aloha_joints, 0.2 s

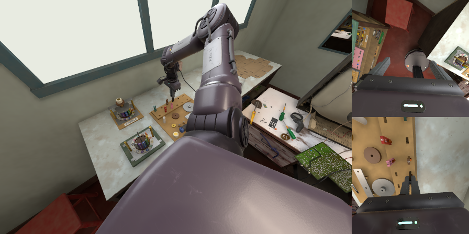R joints -33 118 -11 78 -46 31 -149, 392 -626 78, 1 0 -100, 92 -40 0, 5. L joints 147 26 -133 95 -75 48 146, 495 179 335, 0 0 -100, 0 -100 0, 110. Torso joints 726. Base. Head -63 50. Camera 90 -71 612, 28 -57 -77, -89 -45 0
[2.559, 0.446, -2.318, 1.654, -1.311, 0.835, 2.550, 1.00, -0.576, 2.057, -0.194, 1.368, -0.805, 0.546, -2.603, 0.04, 0.726, 0.000, 0.000, 0.000, -1.106, 0.880]

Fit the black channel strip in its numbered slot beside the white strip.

[2.560, 0.448, -2.318, 1.655, -1.311, 0.834, 2.550, 1.00, -0.463, 2.091, -0.242, 1.406, -0.866, 0.570, -2.587, 0.00, 0.726, 0.000, 0.000, 0.000, -1.105, 0.879]
